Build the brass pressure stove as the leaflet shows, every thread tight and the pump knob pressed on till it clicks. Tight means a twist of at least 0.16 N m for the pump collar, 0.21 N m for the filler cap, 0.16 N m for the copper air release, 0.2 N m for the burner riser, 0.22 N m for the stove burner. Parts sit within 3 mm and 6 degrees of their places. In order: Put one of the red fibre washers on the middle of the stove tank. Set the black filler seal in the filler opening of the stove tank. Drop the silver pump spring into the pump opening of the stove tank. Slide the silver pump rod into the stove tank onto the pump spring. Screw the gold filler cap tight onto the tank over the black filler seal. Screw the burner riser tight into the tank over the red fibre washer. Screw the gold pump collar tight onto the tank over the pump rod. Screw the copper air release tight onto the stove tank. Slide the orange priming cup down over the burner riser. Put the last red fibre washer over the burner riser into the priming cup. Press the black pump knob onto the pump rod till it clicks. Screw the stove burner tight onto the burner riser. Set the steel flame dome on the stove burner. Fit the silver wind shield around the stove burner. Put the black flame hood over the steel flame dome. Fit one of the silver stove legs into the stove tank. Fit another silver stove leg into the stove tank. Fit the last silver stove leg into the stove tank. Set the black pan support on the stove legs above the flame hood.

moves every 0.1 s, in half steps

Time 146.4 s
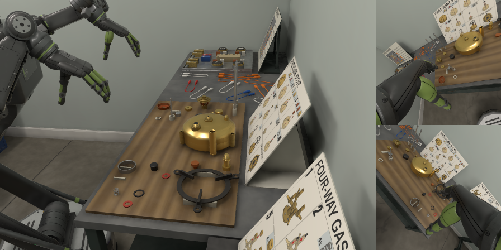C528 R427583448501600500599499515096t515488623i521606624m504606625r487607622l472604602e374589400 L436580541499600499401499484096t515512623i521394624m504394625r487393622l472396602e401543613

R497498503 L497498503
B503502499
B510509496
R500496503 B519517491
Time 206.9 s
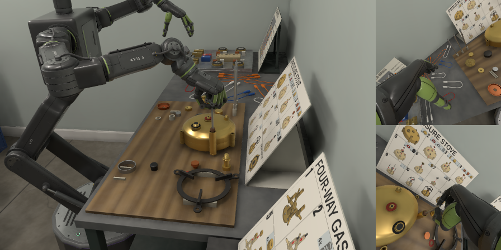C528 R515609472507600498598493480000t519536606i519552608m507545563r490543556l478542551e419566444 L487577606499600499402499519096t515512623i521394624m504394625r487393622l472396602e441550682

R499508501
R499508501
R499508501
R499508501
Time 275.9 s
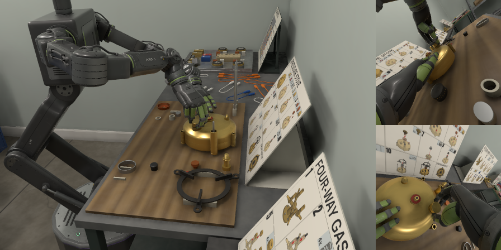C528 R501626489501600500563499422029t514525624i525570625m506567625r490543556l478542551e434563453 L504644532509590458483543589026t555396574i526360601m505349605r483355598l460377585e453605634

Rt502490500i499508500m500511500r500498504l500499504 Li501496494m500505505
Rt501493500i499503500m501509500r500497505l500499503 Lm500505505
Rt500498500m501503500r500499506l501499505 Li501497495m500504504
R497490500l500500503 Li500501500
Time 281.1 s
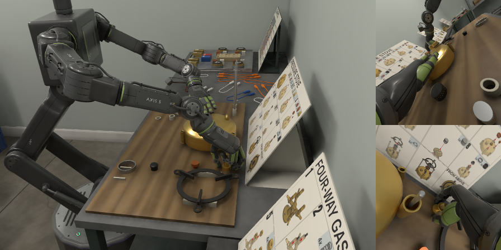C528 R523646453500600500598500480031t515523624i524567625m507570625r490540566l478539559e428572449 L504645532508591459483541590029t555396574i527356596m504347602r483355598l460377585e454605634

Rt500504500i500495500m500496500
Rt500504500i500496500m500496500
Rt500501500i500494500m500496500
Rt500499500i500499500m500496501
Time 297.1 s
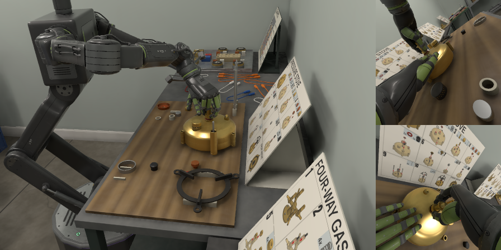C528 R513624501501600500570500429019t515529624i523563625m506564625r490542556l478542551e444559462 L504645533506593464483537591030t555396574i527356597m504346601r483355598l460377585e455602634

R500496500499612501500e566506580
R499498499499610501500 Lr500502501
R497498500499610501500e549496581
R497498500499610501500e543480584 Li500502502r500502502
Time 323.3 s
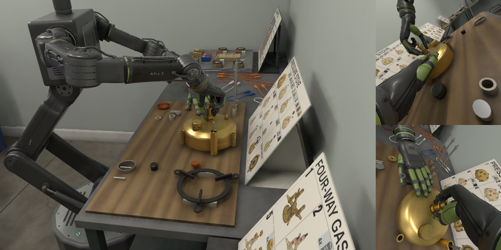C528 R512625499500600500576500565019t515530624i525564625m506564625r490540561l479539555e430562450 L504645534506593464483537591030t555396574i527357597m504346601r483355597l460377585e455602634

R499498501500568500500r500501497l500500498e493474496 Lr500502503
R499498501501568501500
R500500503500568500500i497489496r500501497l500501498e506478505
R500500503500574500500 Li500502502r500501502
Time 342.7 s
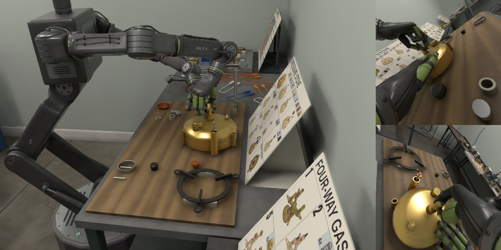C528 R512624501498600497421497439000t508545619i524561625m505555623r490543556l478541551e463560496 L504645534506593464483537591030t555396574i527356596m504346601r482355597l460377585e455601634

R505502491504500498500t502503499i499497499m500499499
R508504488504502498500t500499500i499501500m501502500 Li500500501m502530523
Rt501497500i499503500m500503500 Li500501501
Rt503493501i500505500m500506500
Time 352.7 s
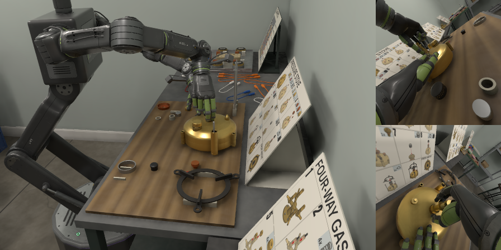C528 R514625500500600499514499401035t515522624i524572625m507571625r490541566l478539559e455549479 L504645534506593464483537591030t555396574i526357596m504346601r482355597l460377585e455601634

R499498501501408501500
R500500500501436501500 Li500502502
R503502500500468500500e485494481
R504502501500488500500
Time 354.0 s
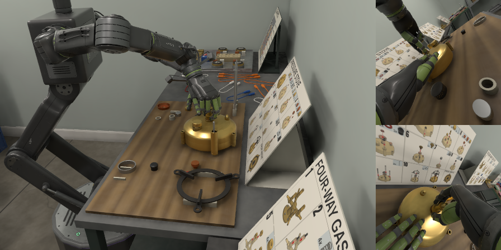C528 R514625500500600499560500420022t515528624i524563625m506565625r490541565l478539559e449547470 L504645534506593464483537591030t555396574i527357597m505346601r482355598l460377585e455601634

Rt504532487i498487495m499485493 Lm501530523
Rr500500497l501501497 Lr500501502
Rt504532487i498485495m500484493r500500497
Rl500500498 Lr500501501
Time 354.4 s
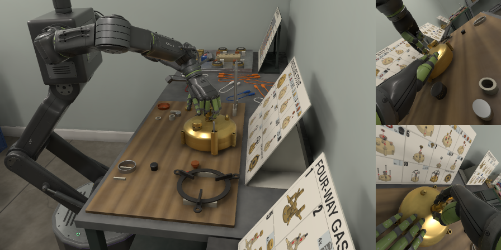C528 R514626501500600499560500420019t515530624i524562624m506564624r490541561l479540555e449547470 L504645534506593464483537591030t555396574i527357597m504346601r482355598l460377585e455601634

Rr500500497l500500498
Rl500501498 Lr500502502
R503496500499514499500 Lr500501500
R503496500499530499500r500501498l500501498
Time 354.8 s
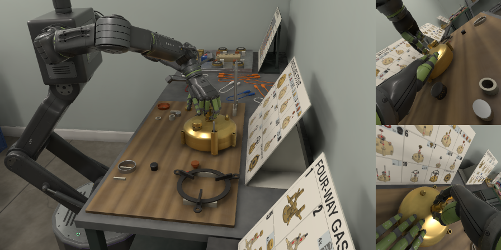C528 R514625500500600499557499418019t515529624i524562624m507564624r490541559l479541553e449547470 L504644534507593464483537591029t555396574i527357597m504347602r482356599l460377585e455601634

R503496500500536500500 Lm501529522
R500498500500538500500 Li500501502r500500499
R500498500500538500500t507533486i497488496m498483493r499501499l500501499
R499496499500538500500 Lr499500499
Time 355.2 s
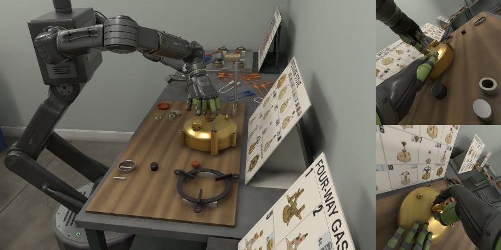C528 R515626501500600499533499406018t510530623i524560624m507565625r490542557l478541551e453549476 L504644534507593464483537591029t555396574i527357597m505347602r483356599l460377585e455601634

R499496499500538500500e516502527 Li500500501m500528522r499500498
R497498497500538500500t512532486m499481491r500501499 Lr499500498
R497498497500530500500 Lr499500497
R499498501500492500500 L499498499500500500500r500499496
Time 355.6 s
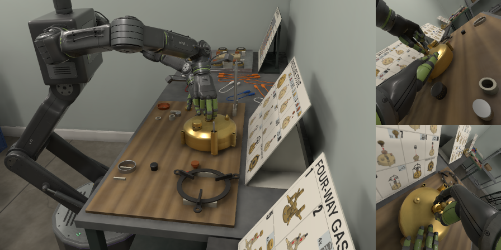C528 R515625501500600499509499400017t508530623i524560624m505565625r490543556l478542551e456550480 L504645534506593463483537591029t555396574i527357598m504346601r482355598l460377585e455601634

Rt515532486 Li500501501r500498495
Li500499498m501524517r501500500
Rt507530487 L498512506i500497496m500521514r500502503
Rt498525489i498489495m501480490 Li500497496m500520513r500502504
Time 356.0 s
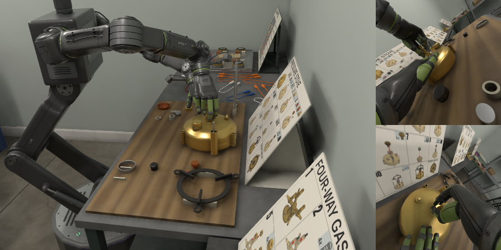C528 R516626500501600499516499401000t527548617i522557623m504562624r490543556l478542551e455549479 L505642533508591459484541590024t555396574i526359600m505356611r482355596l460377585e455602635

Rt493514494i499488495m501483493 Lm499518512
R497496503500500500500t493510496 Lm499516512
Rt493511496m500483493 Lm499515511r500499500
Rt493513494i497489496m500483492 Lm499513510
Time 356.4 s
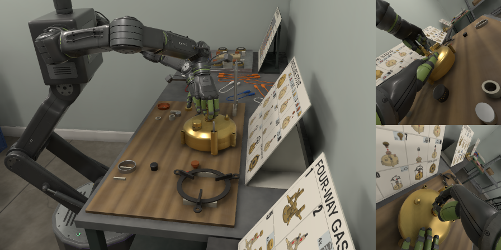C528 R516625500501600498516498401000t527550617i524555623m505561625r490543556l478542551e455549479 L504643533508591460484541590024t555396574i526359600m505355611r482355598l460377585e455602635

Lm499512509
Rt493514493i498488495m501482491 Lm499511508r500499499
R499498501500500500500i499487495m501482492 Lm499510508r500499498
Lm499509507
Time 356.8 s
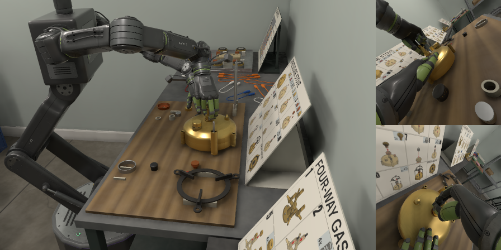C528 R516625499500600498516498401000t527550617i523556624m507560625r490543556l478542551e455549479 L504643533508591460484541590025t555396574i526359600m505354609r482354597l460377585e455602635

Rt493515493i497486494 Lm499509507
Lm499508507r500499498
Rt496511495i498491496m498489495 L497504503m499507506
Rt499502499i500498499m500497499 L497488503m499506506
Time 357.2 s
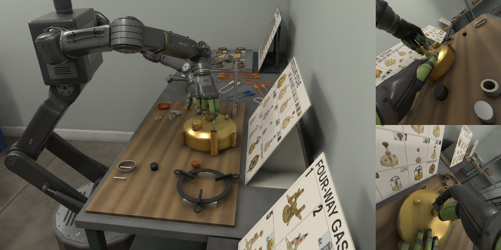C528 R516625499500600497516497401000t527550618i523556624m507559625r490543556l478542551e456549480 L504643533507592461484540590026t555396574i526359600m505352608r482357600l460377585e455602635

Rt500498500i501502500m501501500 L499466501m499505505
Rt500496500i501503500m501503500 L499438501r500497497
Rt498492502i501507500m500506500r500500501l500500501 L499414510504496501500m500496496
Rt492475505i501514500m500515499r500500503l500498504 L499400526504490504500m501493493r500497496e522434536
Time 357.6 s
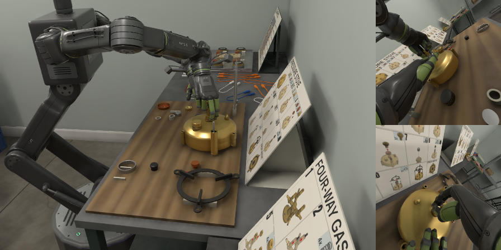C528 R516625499500600498516498401000t527546618i524560625m507563625r490543556l478542551e455549479 L504632534507593464482537591024t555396574i526359600m504356612r482355598l460377585e458595638

Rt488469506i500513501m499512500r500499503l500499503 L498398544506482505500m501493493e517426550
Rt486468504m499507500r500498506l500499504 L499408564507472507500m500494493r500500499e508426563
Rt489481501m499501500r500499504l500500503 L499420579509464511500r500501501
Rt497499501m500499500r500500504l500500503 L500436591511458515500
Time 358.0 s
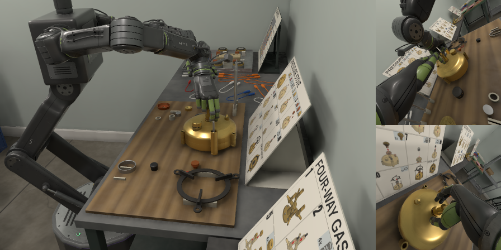C528 R516626500500600498516498401047t513512624i524573625m506575625r490541562l478540556e455549479 L505613547509595470463531588028t555396574i526359600m504348603r482355597l460377585e460579651

Rt501507501i500501500r500500502l501498503 L501444598512454513500m500499499
Rt503508501r500500502l501499503 L502454603514452515500
Rr500500502l501499502 L503460605514450515500
Rt501502500r500500502 L502464606514450515500
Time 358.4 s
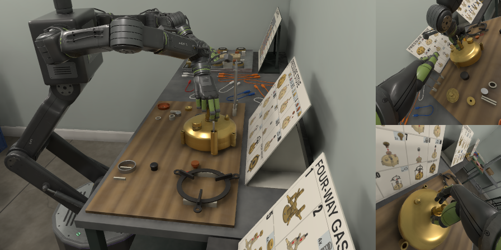C528 R516625500500600498516498401040t515519625i524574626m507574625r490541565l478539559e455549479 L505603569507598482432518571028t555396574i526359600m504346602r482355598l460377585e455570665

Rr500499501 L503466607514450515500e476456545
L503470607515450516500
L503474605515452516500
L501474595514456515500
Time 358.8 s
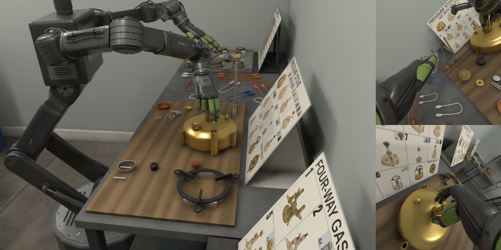C528 R516625500500600498516498401039t515520625i524574626m507574625r490540566l479539559e455550479 L506597590502600492411506546028t555396574i526359600m504347602r482355598l460377585e449562674

L502474582512460513500
L501474559508472509500
L499476537506482505500
L499486516
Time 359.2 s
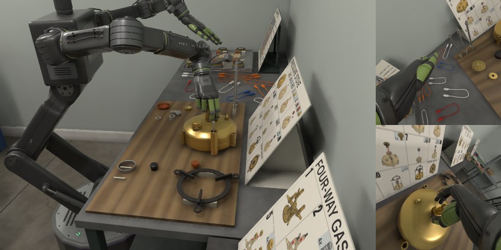C528 R516625500500600498516498401039t515520625i524574626m507574625r490540566l479539559e455550479 L506591606495600499402496520028t555396574i526359600m504347602r482355598l460377585e446558677

R497498500
R495498503
R492494506503498500500 L497500500
R495476506
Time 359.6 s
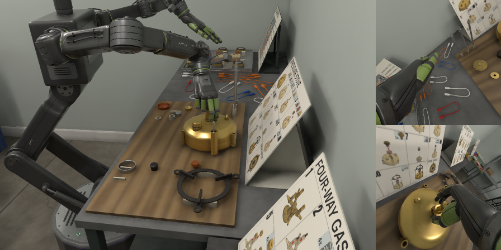C528 R515625500500600499517499401039t515520625i524574626m507574625r490540566l479539559e455550479 L507591607495600500402495520028t555396574i526359600m504347602r482355598l460377585e446557677

R496456502
R497436500
R497416500e490458499
R499400501e489450503
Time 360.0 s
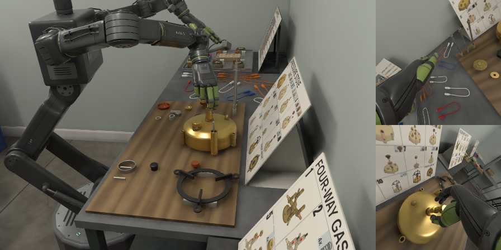C528 R515612501500600499517499401039t515520625i524574626m507574625r490540566l479539559e453543478 L507591607495600500402495520028t555396574i526359600m504347602r482355598l460377585e446557677

R490404505e486456501
R464442513500498500500e482472490
R435480522500494500500e480484480
R414506530500492500500e479490476
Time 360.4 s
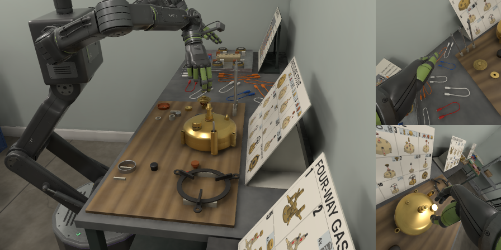C528 R508599504501600499519499402039t515520625i524574626m507574625r490540566l479539559e448536475 L507591607495600500402495520028t555396574i526359600m504347602r482355598l460377585e446557677

R402516538500492500500
R401518545500492503500
R404518554500490503500
R413520565500488500500e509478526
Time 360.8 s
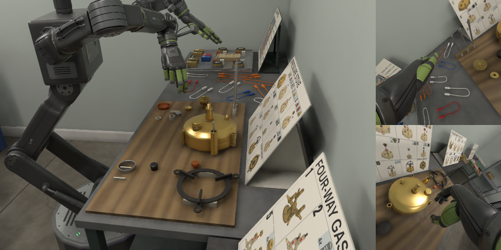C528 R487603513501600499526499403039t515520625i524574626m507574625r490540566l479539559e446535472 L507591607495600500402495520028t555396574i526359600m504347602r482355598l460377585e446557677

R427522577501486501500e520470553
R450526592500486503500e538484574
R479532602500486503500e551506591
R507534603501488501500e549518595
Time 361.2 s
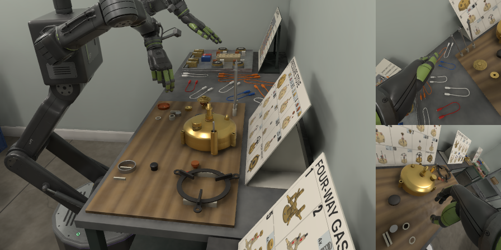C528 R477609531501600499536499407039t515520625i524574626m507574625r490540566l479539559e453532487 L506591607495600500402495520028t555396574i526359600m504347602r482355598l460377585e446557677

R528536598501490501500e544524595
R542538591500490500500
R549544584501490499500
R553550579501490499500e528558573
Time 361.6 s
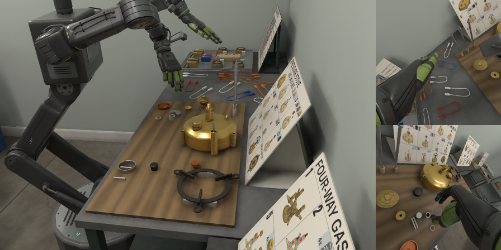C528 R485618552500600499542499409039t515520625i524574626m507574625r490540566l479539559e461538506 L507591607495600500402495520028t555396574i526359600m504347602r482355598l460377585e446557677

R551558572501492499500
R543566557501494499500
R531566538501494499500
R517556517
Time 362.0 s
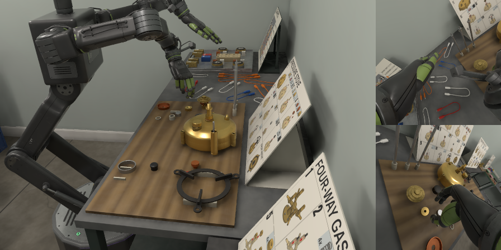C528 R494632565500600499547499412039t515520625i524574626m507574625r490540566l479539559e465551520 L507591607495600500402495520028t555396574i526358600m504347602r482355598l460377585e446557677

R506542505
R501530499
R500518497
R499508499
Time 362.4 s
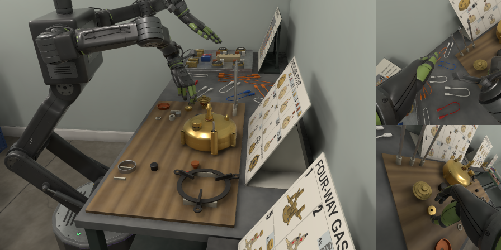C528 R495639566500600499547499412039t515520625i524574626m507574625r490540566l479539559e465556522 L507591607495600500402495520028t555396574i526358600m504347602r482355598l460377585e446557677

hold
hold
hold
hold
R498496496
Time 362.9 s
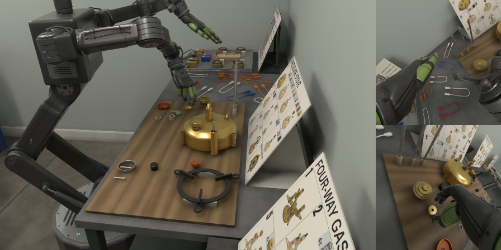C528 R495639566500600499547499412039t515520625i524574626m507574625r490540566l479539559e465557522 L507591607495600500402495520029t555396574i526358599m504347602r482355598l460377585e446557677

L498498496
R498496496
hold
hold
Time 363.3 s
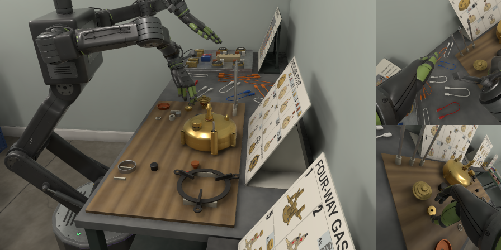C528 R495639566501600499547499412039t515520625i524574626m507574625r490540566l479539559e465556521 L507591607495600500402495520029t555396574i526358599m504347602r482355598l460377585e446557677

R497512497t500498500i500502500m500502500
R496524496t500497500i500503500m500504500
R496528496t500497500
R496524496
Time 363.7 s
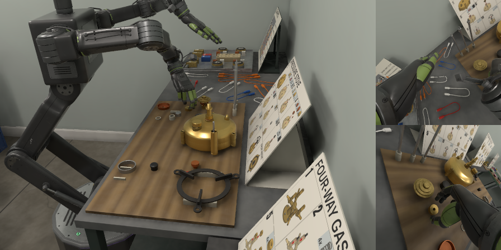C528 R495643565500600499547499412044t515517625i524576626m507577625r490540566l479539559e466559522 L507591607495600500402495520029t555396574i526358599m504347602r482355598l460377585e446557677

R497520497e501526499
R500514497e501526496
hold
hold
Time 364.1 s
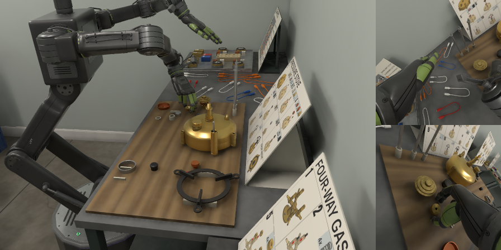C528 R495647565500600499547499412046t515517625i524577626m507578625r490540566l479539559e466563521 L507591607495600500402495520029t555396574i526358599m504347602r482355598l460377585e446557677

R497498500
hold
hold
hold
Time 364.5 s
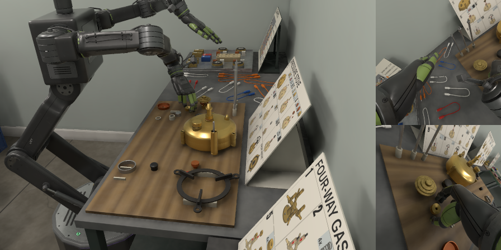C528 R495647565500600499547499412046t515517625i524577626m507578625r490540566l479539559e466563521 L507591607495600500402495520029t555396574i526358599m504347602r482355598l460377585e446557677

Rt500506500i500494500m500495500
Li501497497
Rt500506500i500494500m500495500
Rt500505500i500494500m500495500
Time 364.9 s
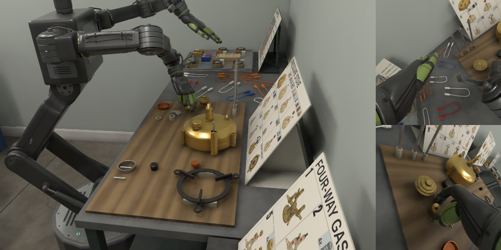C528 R495647565500600499547499412034t515522625i524570626m507572625r490540566l479539559e466563521 L507591607495600500402495520030t555396574i527356596m504347602r482355598l460377585e446557677

Rt500505500i500494500m500495500
Rt500505500i500494500m500495500 Li500501500
Rt500506500i500494500m500495500
Rt500501499i499499499m500495500 Li500501500
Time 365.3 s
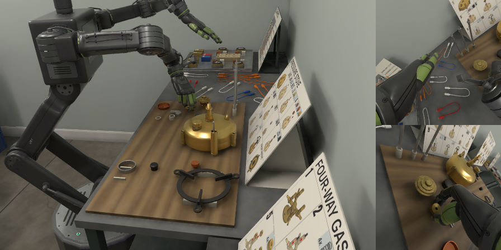C528 R495647565500600499547499412026t515524625i525565626m507566625r490540566l479539559e466563521 L507591607495600500402495520029t555396574i527357596m504347602r482355598l460377585e446557677

Ri499500499m500495500
Rt501509498i499495499m500499499
R497498497t501516497i499491499m499497498r500500497l500501498
Rt501517497m499496498l501500497
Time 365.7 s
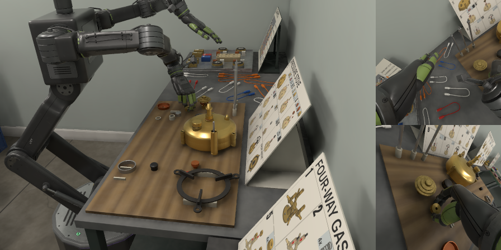C528 R495647565501600499547499412025t515525624i524565626m507565625r490540565l479539559e466563521 L507591607495600500402495520029t555396574i527357596m504347602r482355598l460377585e446557677

Ri499491498r500500497l501501497
Ri499491497m500495498r500500497l501501498 Li500500501
Rt502515496m500494498r500500497l500500498
Ri498491497r500500497l500500498
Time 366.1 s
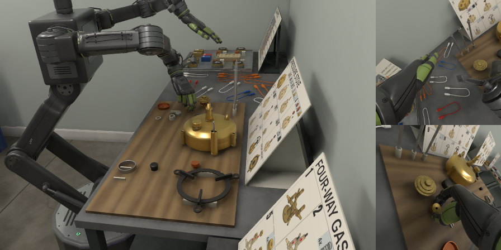C528 R495647565501600499547499412024t514526625i525564626m506565625r490540561l479540555e466563521 L507591607495600500402495520029t555396574i527357597m504347602r482355598l460377585e446557677

Rt502516496i498491497r500500497l500500498
R499488499l500501498
R499472499i498490497r500501498l500501498 Li500500499
R500450494500498500500t502517495m500493497r500501498l500501498
